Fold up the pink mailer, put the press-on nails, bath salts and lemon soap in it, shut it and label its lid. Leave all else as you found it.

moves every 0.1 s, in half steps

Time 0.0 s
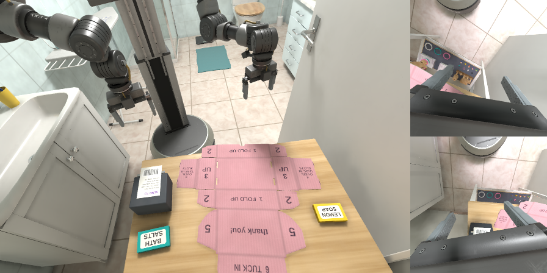C550 R428616372500600500593500538110e373523375 L544631412500600500593500538110e503584474

R500500500500500500495 L500500500500500500495
R502500504500492500500 L494500498498510499500
R504502514500480500487 L487498494495526493487
R507506522500464500500 L475498489492546488500
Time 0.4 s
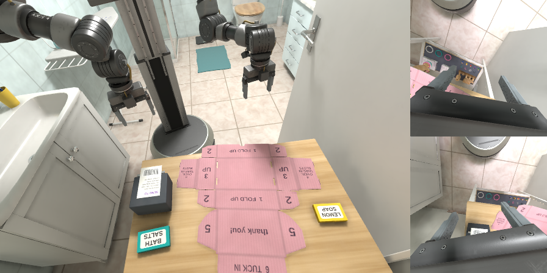C550 R429616373500600500589500546097e373523375 L542631411503600498596498527097e502584474

R509508529500454500492 L467498487489562485492
R509510535500446500500 L462498483489572482500
R511508536500444500492 L460498481487574481492
R511510533500444500500 L460498481487576481500
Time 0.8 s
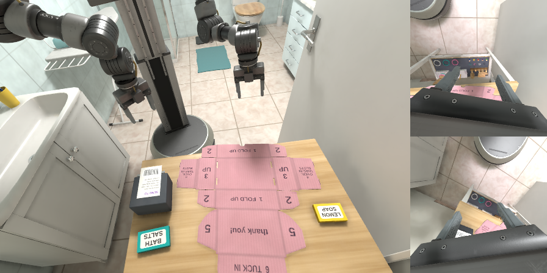C550 R431618380500600500566500575081e376524375 L535630408512598486597486479081e499587479

R511510533500444500492e517494502 L460500481489576482492
R509510535500444500500 L460498481489576482500
R509508535500444500493 L459498483489574482493
R509510535500446500500 L459498483489574482500
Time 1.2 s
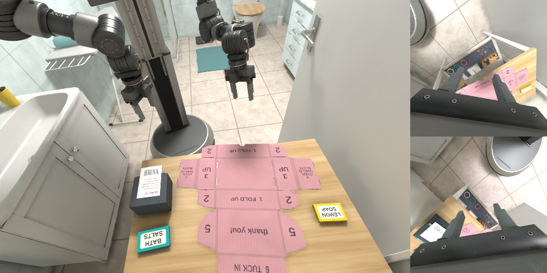C550 R433620387500600500532500595066e380523376 L526630404513595472570471435066e501589485

R512510535500444500492 L458496482489576482491
R512510535500444500500 L458498482490574484500
R511508533500444500491 L455498482490574484492
R511508533500446500500e524496505 L455498482489574485500
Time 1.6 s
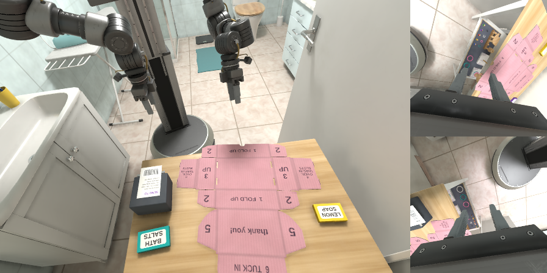C550 R435622394500600500494500600049e384524377 L518629400507591460524460412049e510588490

R509510535500444500492e529494507 L454496483491576486492
R511510536500444500500 L454496483492576488500
R511510536500442500492 L454496483492576488492
R509508535500442500500 L451498483491576489500
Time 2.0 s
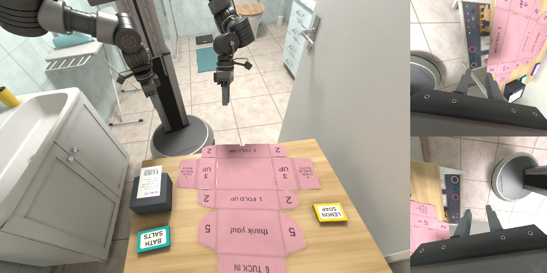C550 R437624400500600500460500592033e389523378 L509629398494589455479455413033e518585490

R511510536500440500491 L449498485492578491491
R511510536500442500500 L448498486494578492500
R512510537502440501491 L450496488495576493491e541460451
R511510536502440501500 L448498489498576496500e553446440
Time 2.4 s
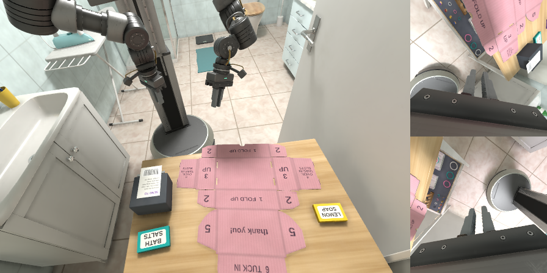C550 R439626407500600500426500567015e395524381 L499629395476588459435454440015e525579483

R512510537500438500493 L448496489500578497493e552434429
R511512539500436500500 L447498491500578500500e538426417
R511510539500436500495 L447496494502578501495e522422408
R511510536500442500500 L454498495504568501500e507426410
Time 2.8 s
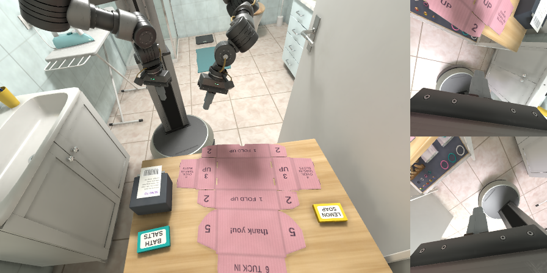C550 R442629416500600500403500524000e402524384 L487628393458588480412455488000e533565467

R509508529501454498500 L463496494504556501500e496434419
R505504518501470498500 L477498496502534501500e495454445
L489498498502516501500
hold
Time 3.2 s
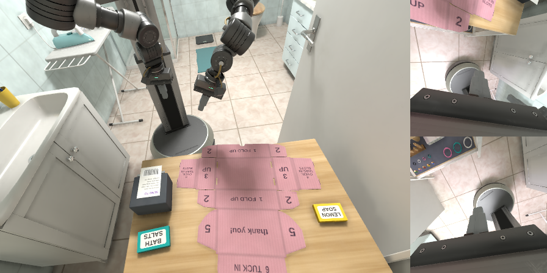C550 R443629419500600500400500506000e406524386 L483628392454588491411455506000e532556456

hold
hold
B501500502
B510500511
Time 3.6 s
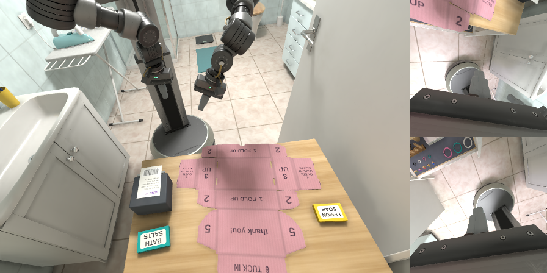C550 R443629419500600500400500506000e406524385 L483628392454588491411454505000e532556455

B524501528
L505502497 B540502546
B550503558
R511504494 L512506495 B556503562
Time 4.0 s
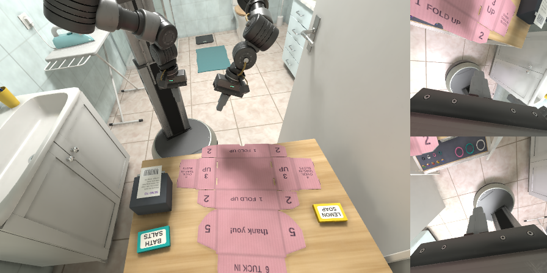C550 R462629408500600500400500493000e426524372 L506628388456588484411455493000e543556457

B552503559
B544502550
B530501535
R491496508 L489494506 B515500516
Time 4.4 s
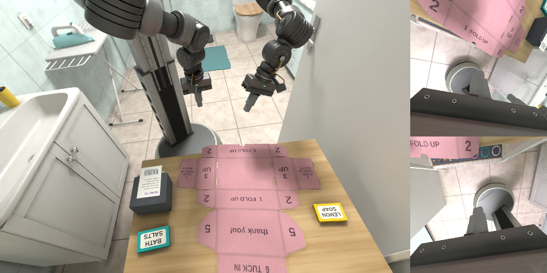C550 R483630400500600501402500480000e454524359 L529629385458588479413454482000e557555459

L487494502 B511500496
R490498502 B520500475
R495500496 B535499456
B547498441
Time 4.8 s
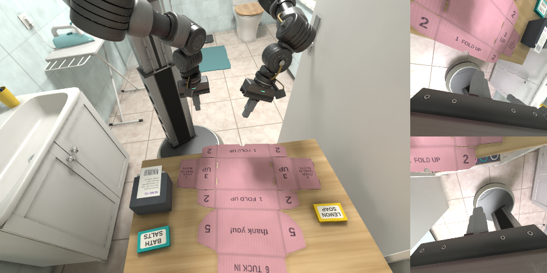C550 R480629390500600500401500488000e452524351 L524627371457588481412455489000e561556445

R506508484502500501500 L506510484 B553497435
B554497435
B546498444
B534499459
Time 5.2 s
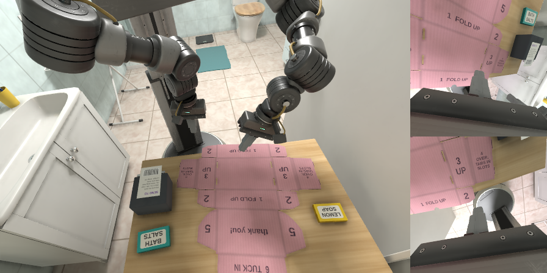C550 R476630363500600501400500505000e441524332 L517629337454588491411454504000e564555405

B517499478
R501494511 L501494511
L504496511
hold
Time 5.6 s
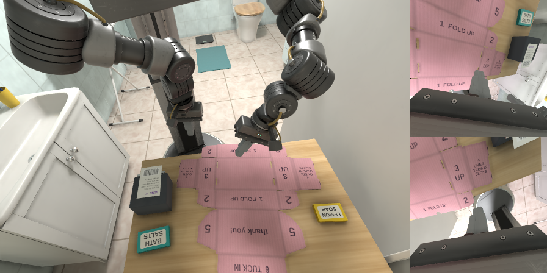C550 R475629362500600500400500507000e437524328 L515628335454588491411454507000e564555396

hold
hold
hold
hold
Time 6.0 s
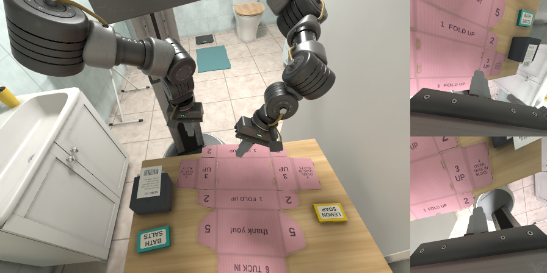C550 R475630361500600500400500507000e438524328 L515628334454588491411454506000e564556397

hold
hold
hold
R500502497 L500504497
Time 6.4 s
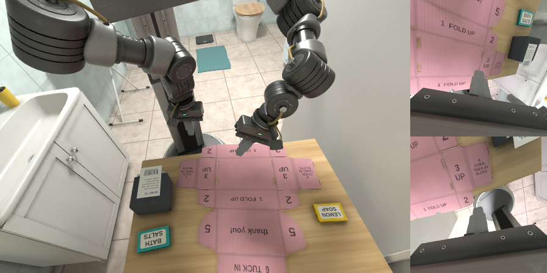C550 R475629361500600500400500507000e438524328 L515628335454588491411454506000e564556397

R498512499e500512500 L498514499e500512500
R499530502e500530500 L499528502e500530500
R500546503e500546500 L500544503e500544500
R502554501e499552502 L500554500e497548500
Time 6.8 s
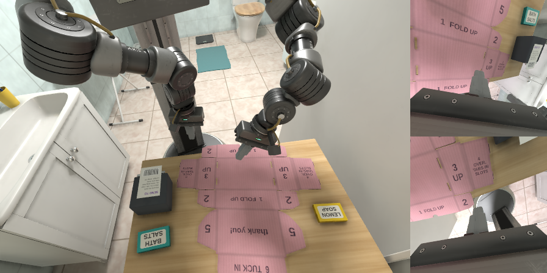C550 R475635361500600500400500507000e438530328 L515634335454588491411454506000e564561397

R501552498e499550502 L501552498e497546500
R498548499e500546500 L498548499e497546500
R500540500e500542500 L500540500e502544501
R499528502e500532497 L499530502e506540500
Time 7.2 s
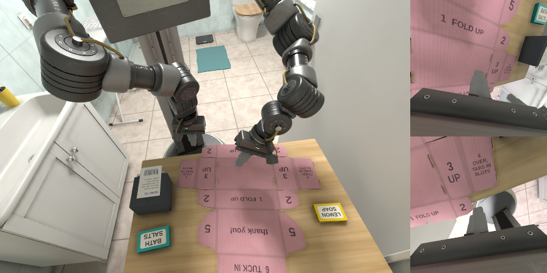C550 R475645361500600500400500507000e438539328 L515644335454588491411454506000e563570397

hold
R500502500
hold
hold
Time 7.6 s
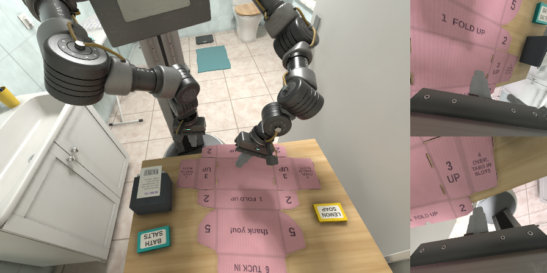C550 R475646361500600500400500507000e438541328 L515645334454588491411454506000e564572397

hold
R502526501 L503532503
R504550501 L506562505500498500500
R504564501500498500500 L505574507
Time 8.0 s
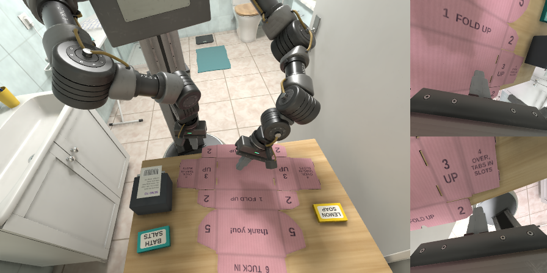C550 R476653361500600500400500507000e438545329 L515653335454588491411454506000e563574397

R503558500 L503564503
R502538501e495536512 L500548500
L500532500
R500502500 L500520500
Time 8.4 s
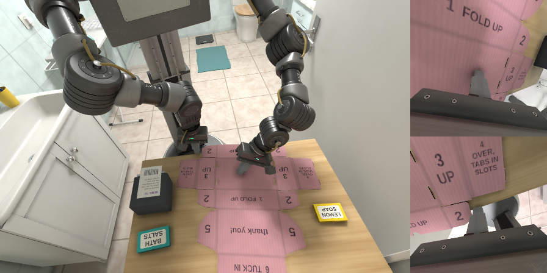C550 R476659362500600500400500506000e438552332 L516660335454588491411454506000e559576397

hold
hold
hold
hold
hold
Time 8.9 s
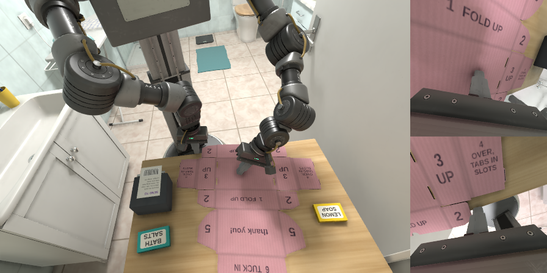C550 R476659362500600500400500506000e437552332 L516660335454588491411454506000e559576397

hold
R502500494
hold
hold
hold
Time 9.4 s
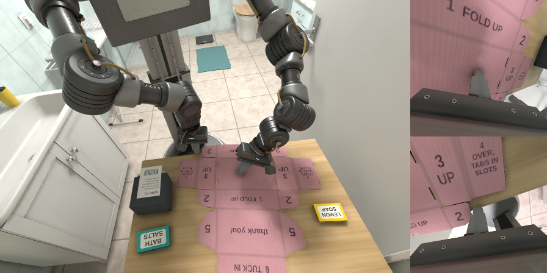C550 R476659361500600500400500506000e437552332 L516660335454588491411454506000e559576397

R503512497
R505522497
R514520496
R522508496
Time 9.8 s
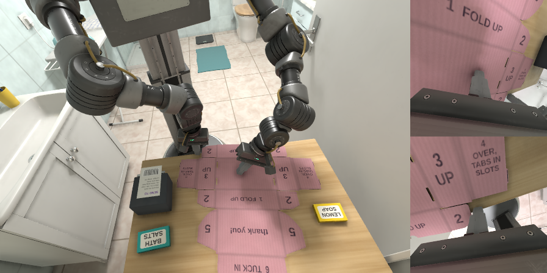C550 R476661361500600500400500506000e438553333 L516660335454588491411454506000e559576396

R525506495
R521504497
R514490496
R517474496
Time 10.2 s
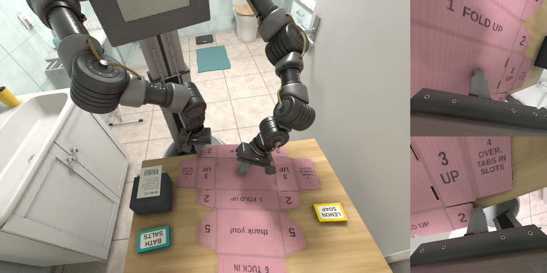C550 R479661361499600500400499506000e440553334 L516660335454588491411454506000e559576396

R527454494500500494500
R541446493499500489500
R565450493499500483500
R584466492498502477500
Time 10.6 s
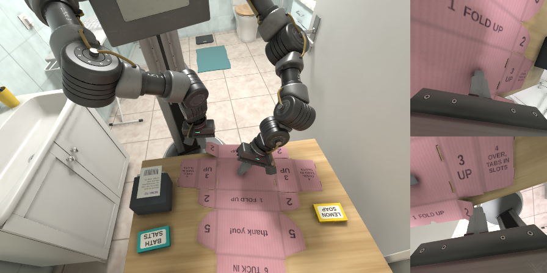C550 R486649361505600500400505506000e441547332 L516660335455589490411455506000e559576396

R597492489498502472500
R591516490498500472500e509520514
R575534494498500475500e508530518
R556550496499500480500
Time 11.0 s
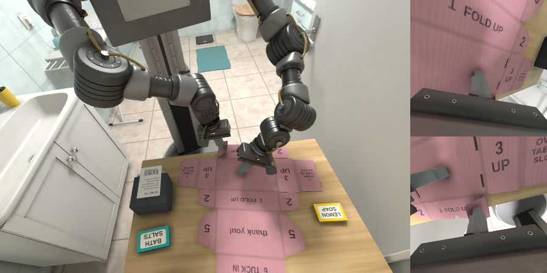C550 R503653360523597498403523507000e443549334 L516660335454588490411454506000e559576397

R532550496
R514538496
R489498498500500503500
R463460500502500507500
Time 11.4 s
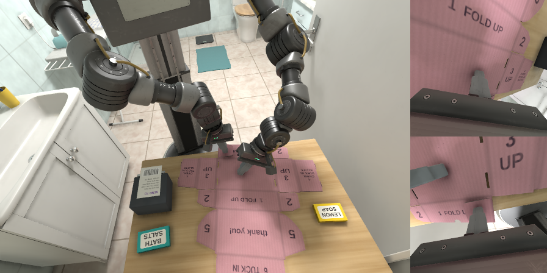C550 R504657360524597498403524506000e444554337 L516660335454588490411454506000e559576397

R435446501501500514500
R416452498501500520500
R418468484501500520500e481460473
R431484461503500518500
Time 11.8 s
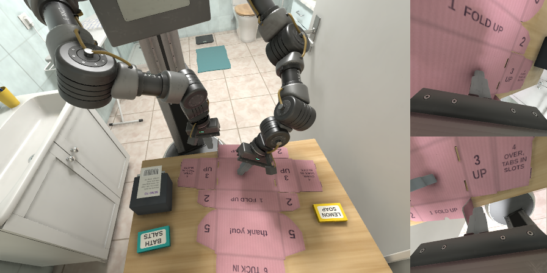C550 R489648358513599498401513507000e439546330 L516660335454588490411454506000e559576397

R444500419502500515500
R451508383502500513500
R457512361502500510500
R456512355501500508500
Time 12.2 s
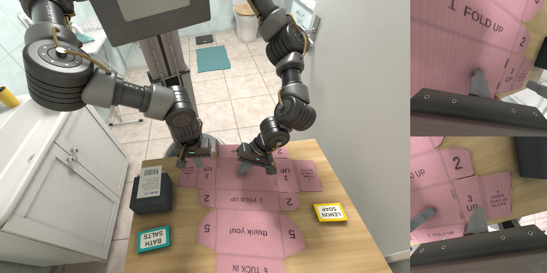C550 R481649339505600500400505507000e431542325 L516660335454588490411454506000e559576397

R461516362501500508500e470506489
R463524375501500508500
R475542417
R489550461
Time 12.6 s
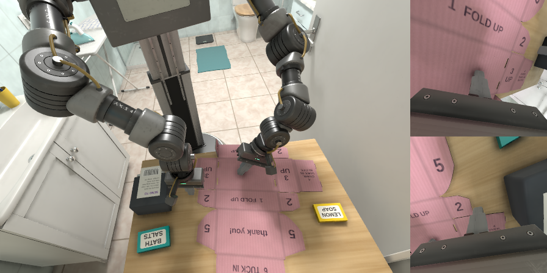C550 R473654315500600501400500507000e427544324 L516660335454588490411454506000e559576397

R498540490
hold
hold
R501502498
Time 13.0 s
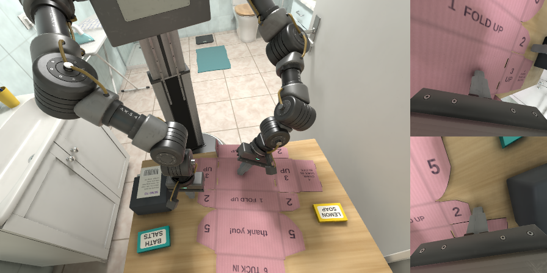C550 R473659314500600500400500507000e428548326 L516660335454588490411454506000e559576397

hold
R503508500500502500500
R504518501500504500500
R511522502500504500500
R520514499
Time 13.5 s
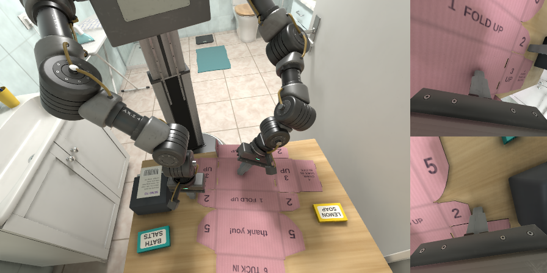C550 R473661315500600500400500509000e430550327 L516660335454588490411455506000e559576397

R524506497500502500500
R521506497
R515498498
R514482496
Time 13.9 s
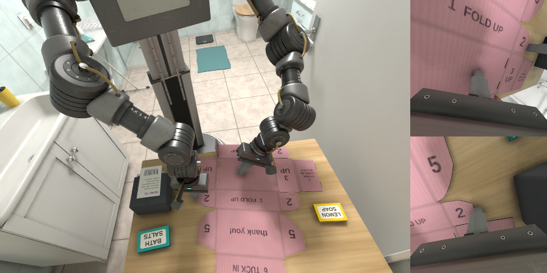C550 R476661315499600500400499509000e433551329 L516660335454588490411455506000e559576397

R521462497500500497500
R534448495499500492500
R552448495499500486500
R575458494500498479500
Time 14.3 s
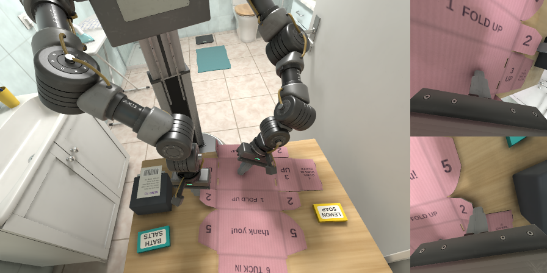C550 R480652314502600499401502510000e432545326 L517660335455589490411455506000e559576397

R593480494498498475500
R599508493498500472500
R583528490498502475500 L493518502
R566544491498500477500
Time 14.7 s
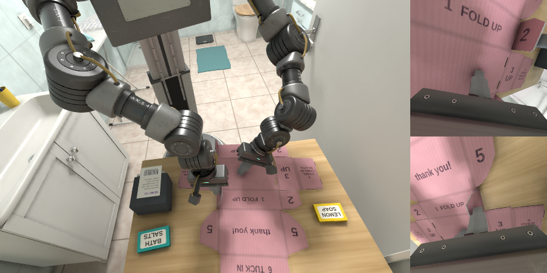C550 R495650313517599498402517509000e436547329 L517660335454588490411454506000e559576397

R545552491498500485500
R522548493 L493518502
R501520496500500500500
R477480499500500506500
